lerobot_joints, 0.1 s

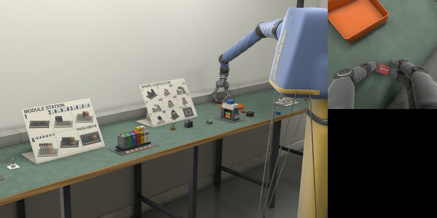R joints 48 89 -92 63 -49 43 69, 397 -935 28, 14 42 -90, 99 1 16, 34, tips 0 -28 177, 15 28 178, -15 28 178. Torso joints 884. Base. Camera 689 2529 853, 5 -97 -25, -100 -5 1
{"j1.pos": 48.5, "j2.pos": 88.9, "j3.pos": -92.4, "j4.pos": 63.3, "j5.pos": -49.1, "j6.pos": 43.2, "j7.pos": 68.6, "grip.pos": 22, "thumb_x.pos": 0.0, "thumb_y.pos": -28.3, "thumb_z.pos": 176.6, "index_x.pos": 15.2, "index_y.pos": 27.7, "index_z.pos": 178.3, "middle_x.pos": -15.2, "middle_y.pos": 28.1, "middle_z.pos": 178.2, "t1.pos": 884.2, "forward.pos": 0.0, "left.pos": 0.0, "turn_left.pos": 0.0}

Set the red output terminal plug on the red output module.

{"j1.pos": 48.2, "j2.pos": 88.8, "j3.pos": -92.6, "j4.pos": 63.4, "j5.pos": -47.8, "j6.pos": 43.4, "j7.pos": 69.1, "grip.pos": 1, "thumb_x.pos": 0.0, "thumb_y.pos": -3.9, "thumb_z.pos": 166.0, "index_x.pos": 15.2, "index_y.pos": 8.1, "index_z.pos": 171.2, "middle_x.pos": -15.2, "middle_y.pos": 8.6, "middle_z.pos": 171.1, "t1.pos": 883.7, "forward.pos": 0.0, "left.pos": 0.0, "turn_left.pos": 0.0}
